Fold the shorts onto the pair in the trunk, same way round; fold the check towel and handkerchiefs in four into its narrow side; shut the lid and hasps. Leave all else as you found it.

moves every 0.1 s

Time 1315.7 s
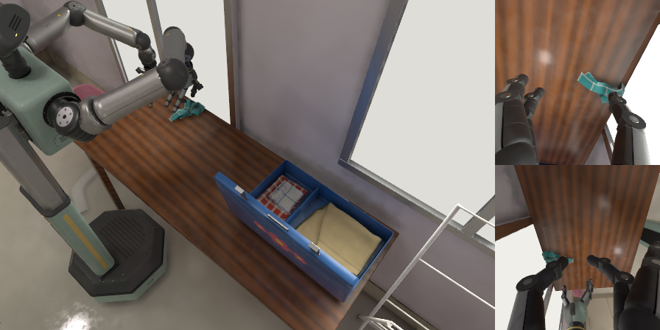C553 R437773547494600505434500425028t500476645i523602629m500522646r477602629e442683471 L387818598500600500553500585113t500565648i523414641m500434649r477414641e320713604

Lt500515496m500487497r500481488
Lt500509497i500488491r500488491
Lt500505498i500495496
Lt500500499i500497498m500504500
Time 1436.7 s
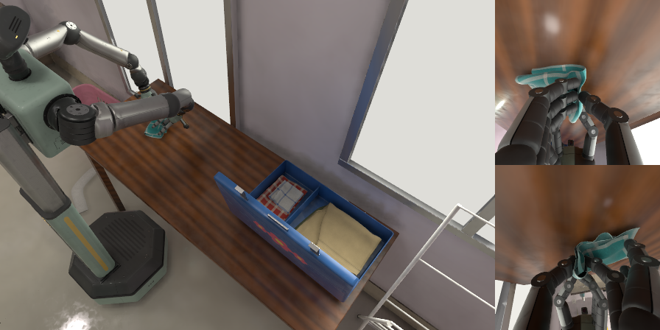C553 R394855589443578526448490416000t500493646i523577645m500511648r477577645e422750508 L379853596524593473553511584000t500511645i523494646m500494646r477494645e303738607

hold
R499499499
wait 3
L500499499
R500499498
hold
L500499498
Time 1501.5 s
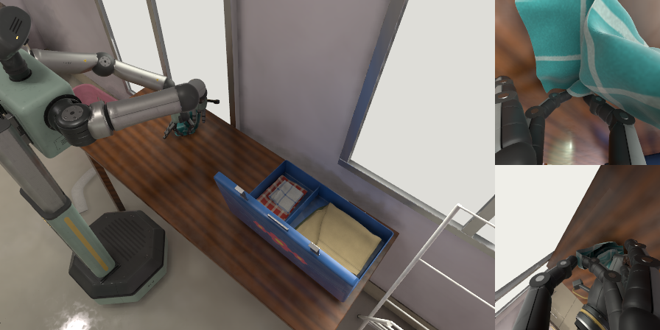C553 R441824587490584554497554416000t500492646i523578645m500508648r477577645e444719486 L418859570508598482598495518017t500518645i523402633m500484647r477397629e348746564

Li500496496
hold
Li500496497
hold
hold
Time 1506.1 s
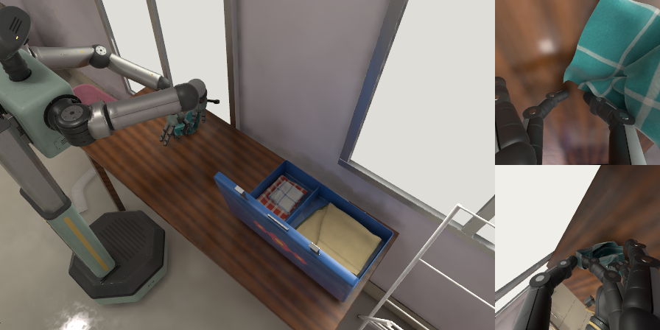C553 R441824587490584554497554416000t500492646i523578645m500508648r477577645e444719486 L414859568513598486582498558024t500518645i523398629m500477649r477397629e342745575

L500494499502511499500
L500494501502513500500m500504499
L500496503502515500500m500508498e507502489
L501497504501516500500m500509497e506505486
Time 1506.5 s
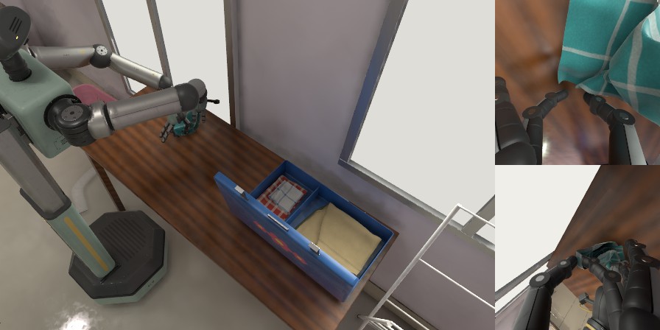C553 R441824587490584554497554416000t500492646i523578645m500508648r477577645e444719486 L414857569510599487592496539022t500518645i523398629m500479648r477397629e343743574

L501498504501516500500m500506498e508506484
L500498504502515500500e508506484
L499499503501515500500e509506483
L499499503501515500500
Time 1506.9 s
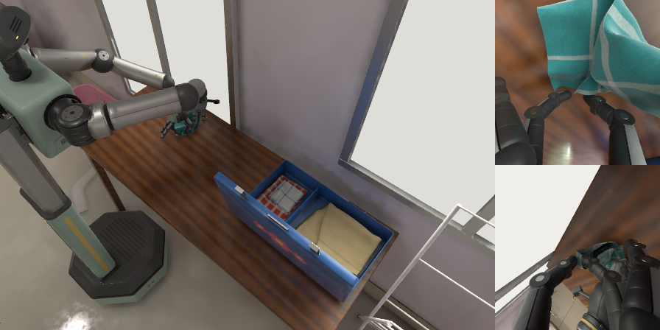C553 R441824587490584554497554416000t500492646i523578645m500508648r477577645e444719486 L415857570507599486598496520018t500518645i523398629m500483646r477397629e346745568

L500499502502515500500
L499500501502513500500
L499501500501511500500
L498502500501508500500
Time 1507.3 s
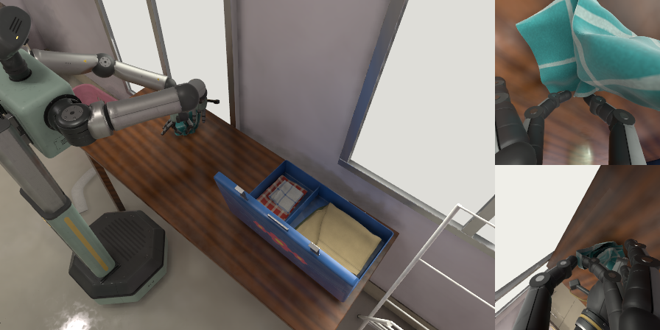C553 R441824587490584554497554416000t500492646i523578645m500508648r477577645e444719486 L416858571504599487600496498018t500518645i523398629m500483646r477397629e349746562

L498501499501505500500
L497500499
hold
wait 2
L497499499
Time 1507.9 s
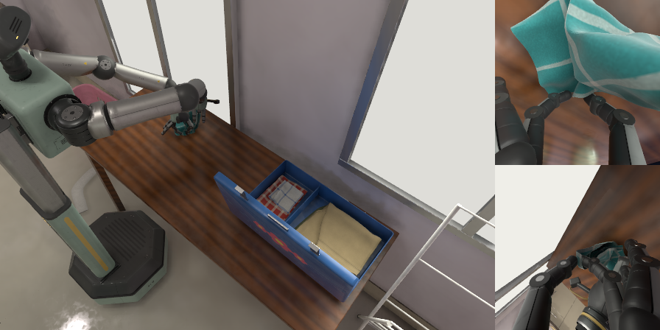C553 R441824587490584554497554416000t500492646i523578645m500508648r477577645e444719486 L416858571503599487600496495018t500518645i523398629m500483646r477397629e349747560

L497500499
L497501499
L497501499
L497501499
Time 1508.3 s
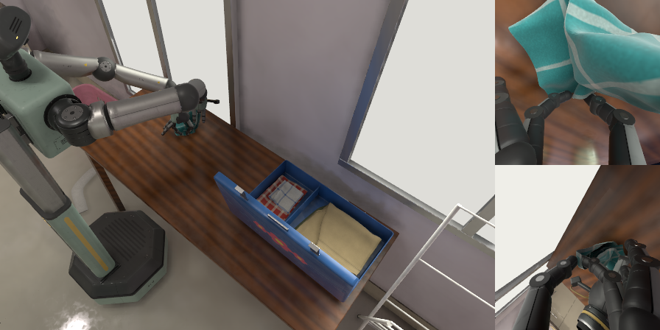C553 R441824587490584554497554416000t500492646i523578645m500508648r477577645e444719486 L416859571503599487600496495017t500518645i523398629m500484646r477397629e350748559

L497502499
hold
Lm500498501
Lt500497499i500501501m500502500r500501501
Lt500494498i500505504m500507498r500505504
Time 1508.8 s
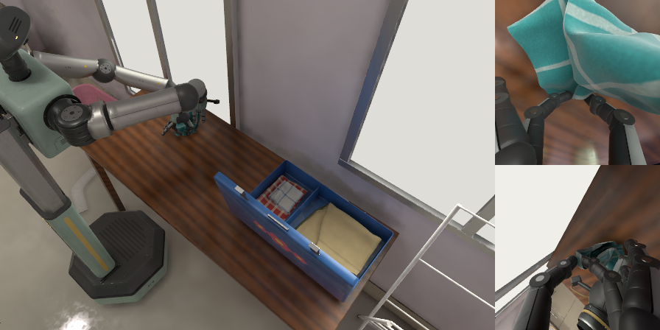C553 R441824587490584554497554416000t500492646i523578645m500508648r477577645e444719486 L416859571503599487600496495016t500518645i523398629m500484645r477397629e350749558

L496500499t500491497i500506505m500512496r500506505
Lt500493498i500506505m500508498r500506505
Lt500497499i500506505m500503499r500506505
Lt500500501i500506505m500498502r500506505
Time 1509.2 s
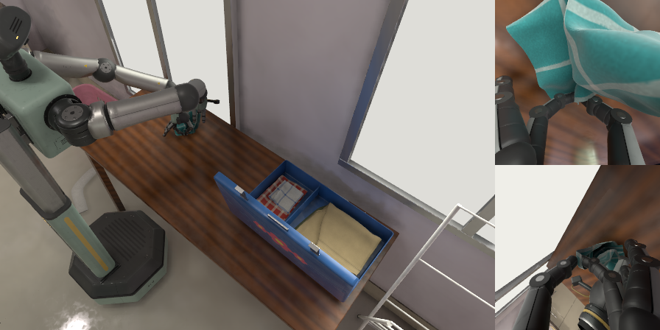C553 R441824587489584554497554416000t500492646i523578645m500508648r477577645e444719486 L416860571503599487600496495000t500511643i523404635m500493643r477404634e350749558

Li500506505m500497502r500507505
Lt500502501i500501501m500496502r500505503
L497499499i500497498r500501500
Lt500502501i500495496r500498498
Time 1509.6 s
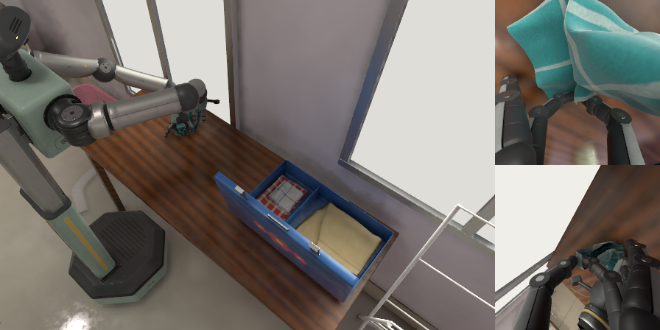C553 R441824587490584554497554416000t500492646i523578645m500508648r477577645e444719486 L416860571503599487600496495003t500512643i523407638m500491644r477410639e350749558

Li500495496m500497501r500495497
Li500495496r500495496
Lm500497502r500495497
Lt500502501i500495496r500496497
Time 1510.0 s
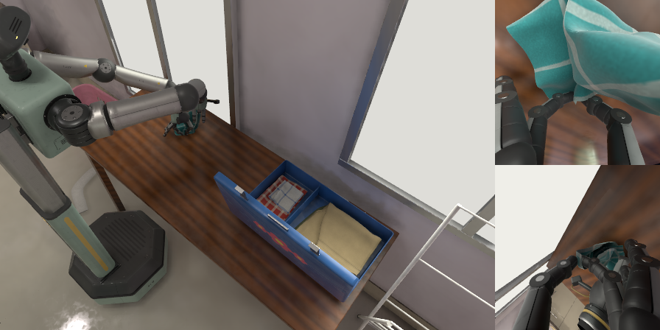C553 R441824587490584554497554416000t500492646i523578645m500508648r477577645e444719486 L416860571503599487600496495004t500512643i523402634m500490645r477403634e350749558

Lm500497502
Li500498498r500497497
Li500498498
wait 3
L496499500
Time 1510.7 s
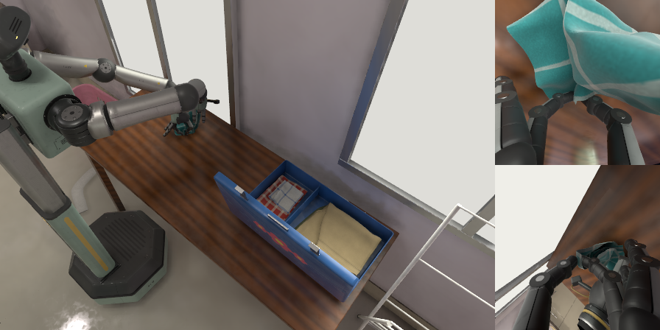C553 R441824587490584554497554416000t500492646i523578645m500508648r477577645e444719486 L417860571503599487600496495005t500513644i523402633m500490645r477404635e350749558

L497499501t500498500m500501500
L497499501t500494498i500499499m500508497r500497498
Lt500489496i500503502m500514494r500501500
Lt500489496i500505504m500514494r500504503
